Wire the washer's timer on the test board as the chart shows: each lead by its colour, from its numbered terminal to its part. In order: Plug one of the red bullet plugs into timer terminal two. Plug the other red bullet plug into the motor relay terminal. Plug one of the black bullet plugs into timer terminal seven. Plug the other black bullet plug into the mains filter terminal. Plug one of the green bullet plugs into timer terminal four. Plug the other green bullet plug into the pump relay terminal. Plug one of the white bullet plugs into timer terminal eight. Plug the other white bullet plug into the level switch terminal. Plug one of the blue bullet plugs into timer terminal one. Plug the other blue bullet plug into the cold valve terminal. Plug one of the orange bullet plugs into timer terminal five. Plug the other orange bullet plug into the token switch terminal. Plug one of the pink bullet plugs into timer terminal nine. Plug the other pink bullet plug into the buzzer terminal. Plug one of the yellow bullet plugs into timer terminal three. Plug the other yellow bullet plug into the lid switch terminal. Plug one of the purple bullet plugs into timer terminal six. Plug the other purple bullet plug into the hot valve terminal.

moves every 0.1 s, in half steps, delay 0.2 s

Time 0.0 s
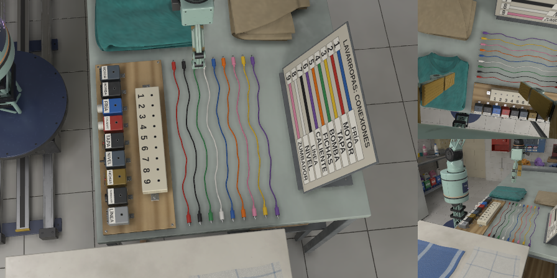C570 R504858454500600500511500401176e416696471

hold
B500504500
B500514500
B500528500
B500541501
B500551501
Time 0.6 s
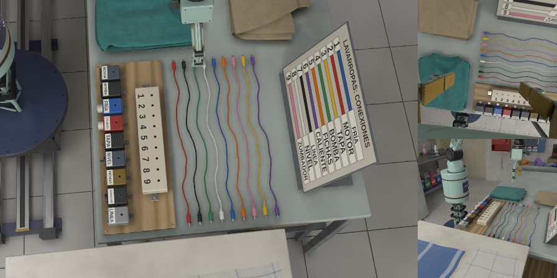C570 R504858459500600501510501401176e416696476

B500557501
B500560501
B500558501
B500552500
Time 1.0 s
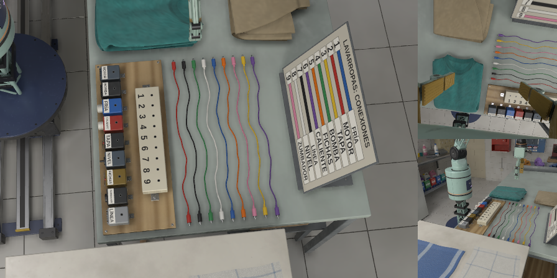C570 R501858483500600500511500401176e413696499

B501543500
B501532500
B500518501
hold
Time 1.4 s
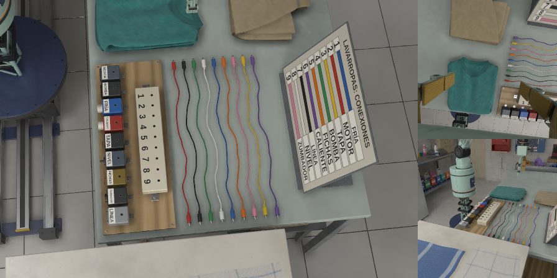C570 R500858502500600499511499401176e411696518

hold
hold
hold
hold
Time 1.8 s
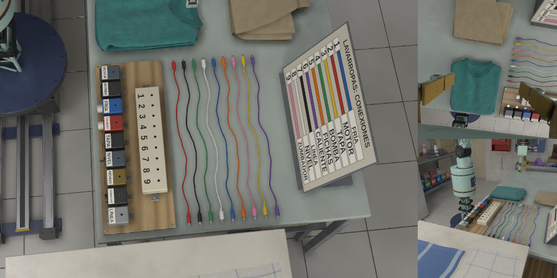C570 R499858503500600500511500401176e411696520

hold
R496502487504514505460
R491506473510528511460
R490508465513534515460
R489508468514532516460
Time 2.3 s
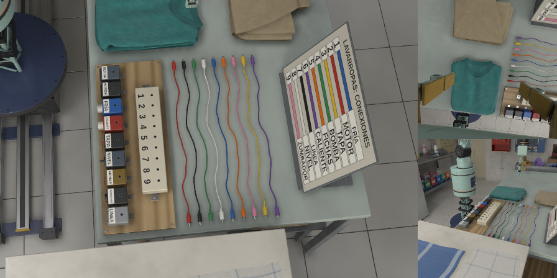C570 R499858503499600501508501400176e412697519

R490506472514532516460
R495506472513532515460
R494506475514532516460
R494506477516532516460
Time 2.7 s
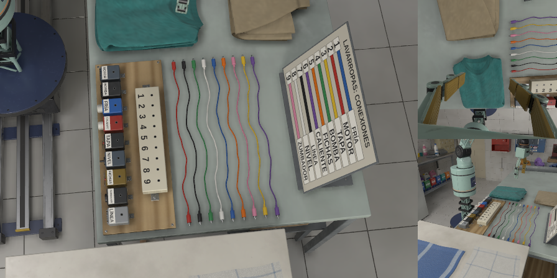C570 R497859495489598513480511403116e417704508

R494506475516532516460
R494504475516530516468
R496506474516530518500
R496508474516530518500
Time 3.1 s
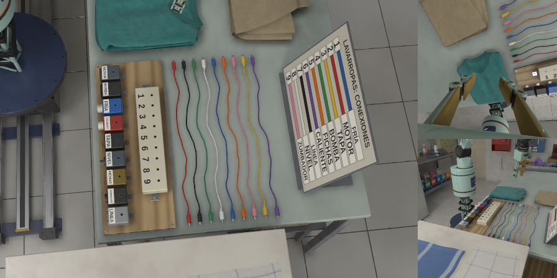C570 R495860490483595527456517412058e422710498

R494506475519528519500
R494504475519528519500
R497508473519528519500
R496506474521528518500
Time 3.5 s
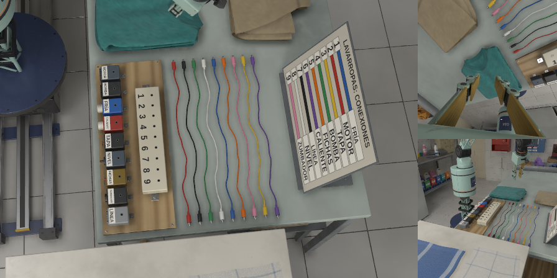C570 R494861485478588542436520426048e426719487

R495508472521528518500
R495508472522526520500
R495508472523524520500
R492510471523524520500
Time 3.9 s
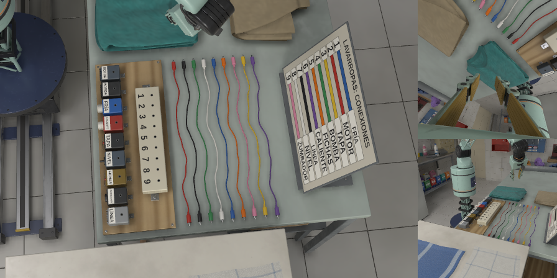C570 R493862479477578558420519443048e429729474

R492510469524524521500
R494510468526524521500
R493512466526522521500
R490510465528522520500
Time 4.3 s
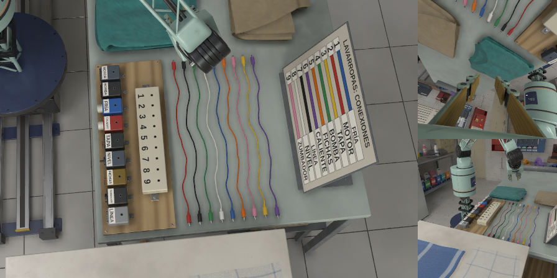C570 R492863474478566572410515458048e430739464

R490512463528520520500
R489514460528518520500
R487514456525516519500
R486514458522512514500
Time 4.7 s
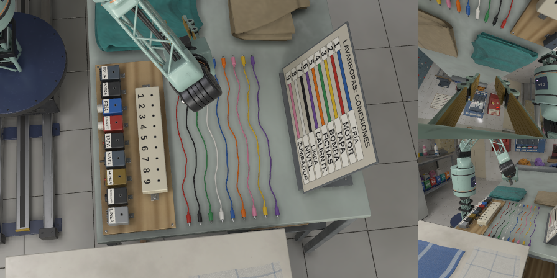C570 R490866465482547587403506476048e430757447

R489512474513508508500
hold
hold
hold
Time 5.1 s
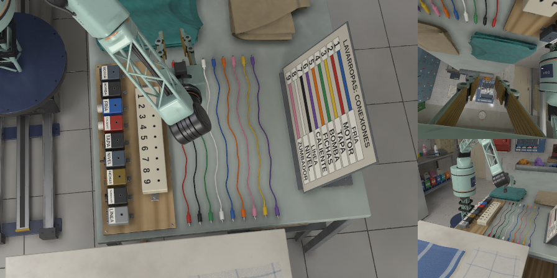C570 R488868458485534593401500484048e429767440

hold
R500506500e500508500
R502518499e500520500
R500532500e500534500
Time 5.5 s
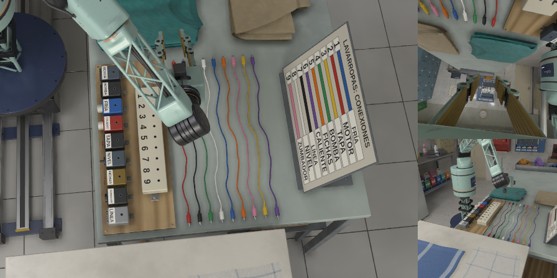C570 R488868458485534593401500484048e429767440

R500544500e500544500
R500554500e501552497
R500556500e503554497
R500548500e501548497
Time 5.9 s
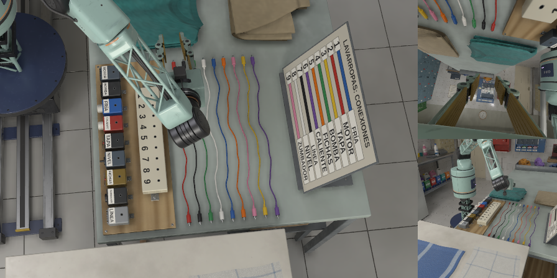C570 R488874458485534593401500484048e429773440

R500544500e500542500
R500542500e500540500
R500540500e500540500
R500540500e500540500
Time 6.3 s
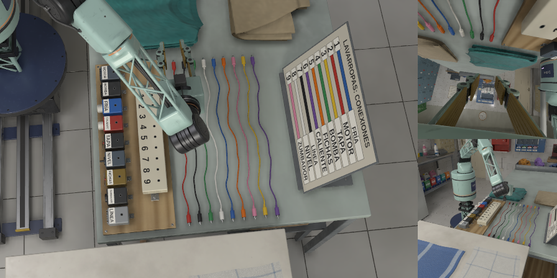C570 R488885458485534593401500484048e430783440

R500540500e500540500
R500540500e500540500
R500538500e500540500
R500540500e500540500
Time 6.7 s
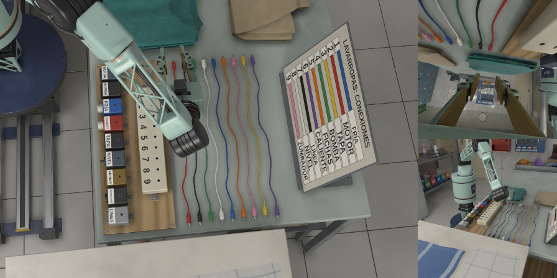C570 R488895458485534593401500484048e430794440

R500540500e500540500
R500536500e498538501
R500526500e497530503
R500514500
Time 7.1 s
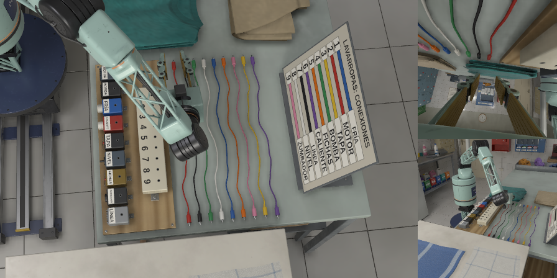C570 R488903458485534593401500484048e430802440

R500502500
hold
hold
hold
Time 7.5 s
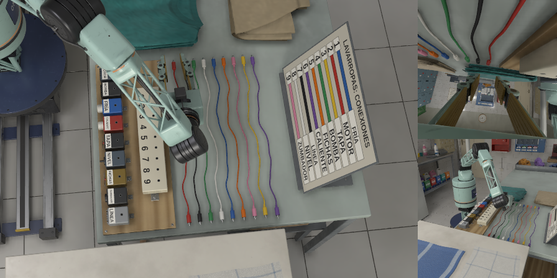C570 R488905458485534593401500484048e429804440

R504520499500500500473
R506538500500502500500
R506546500
R500536500
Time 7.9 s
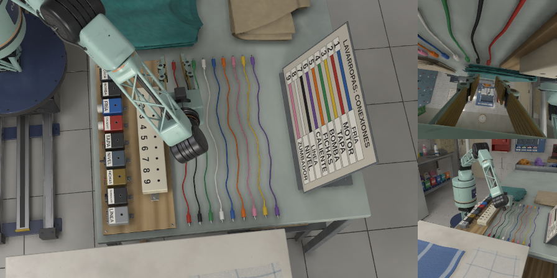C570 R488907458485534593401500484048e430805440

R500530500
R500524500
R500516500
R500508500
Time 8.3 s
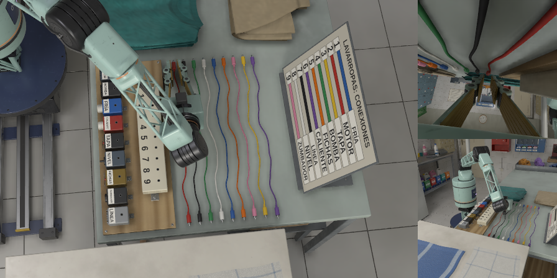C570 R489915458486534593401500485021e432812438

R500502500499500498500
hold
hold
R500500500500500500479
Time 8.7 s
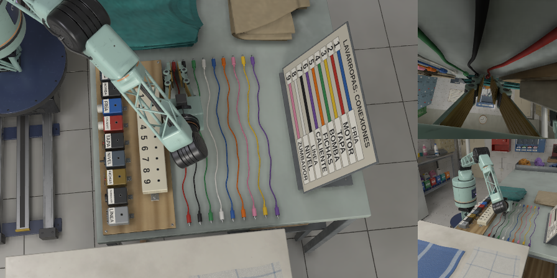C570 R489917458486534593401500485021e432812438

hold
hold
hold
hold
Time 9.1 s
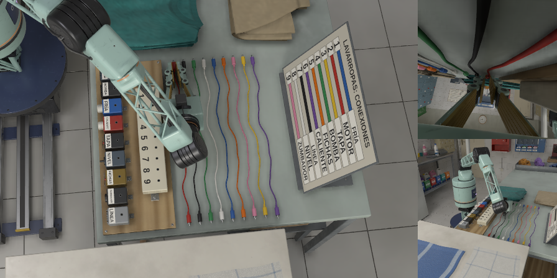C570 R489917458486534593401500485012e432812438

hold
R500496500
R497472499496500495500
R496448495491500486500
R492438488484500476500
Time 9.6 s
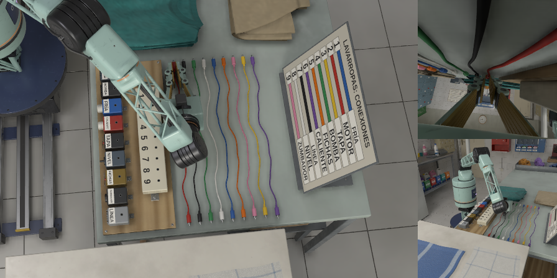C570 R489916458486534593401501485011e431810438

R489446485482500470500
R487452485479498469500
R489456485478496467500
R489458485477494468500
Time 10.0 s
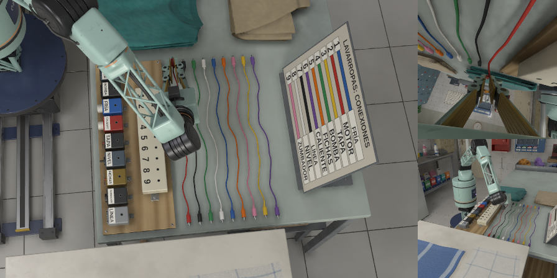C570 R487906456492543590402514485011e425795441

R488462483475492468500
R488466483473492471500
R488468483473490471500
R488472483474490473500
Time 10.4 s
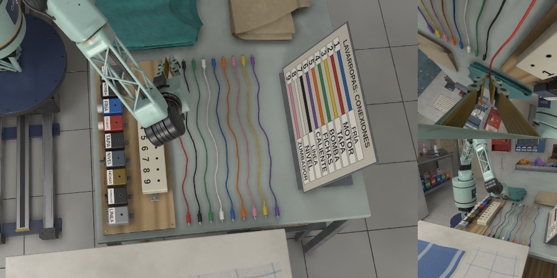C570 R485896453503559581410536477011e413771448

R488472483474488473500
R488476483474488473500
R487478481473486475500
R487480481473486475500
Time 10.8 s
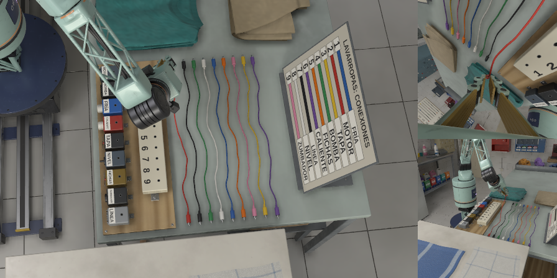C570 R482891450510570571419547465011e406759453

R487482481472484478500
R487484481472484478500
R487484481470482479500
R487486479470482480500
